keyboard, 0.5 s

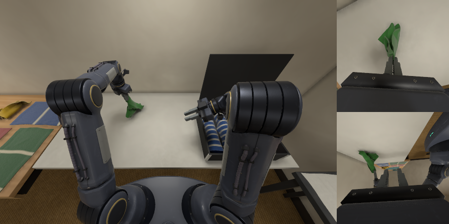R 96 450 364, -85 53 0, 0 0 -100, 25. L -274 491 547, 0 99 14, 90 5 -43, 2. Base. Head 0 49. Camera 686, 0 75 66, 100 0 0

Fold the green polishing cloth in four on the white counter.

L> d23 r66 s50 k2 e18 j2 x2
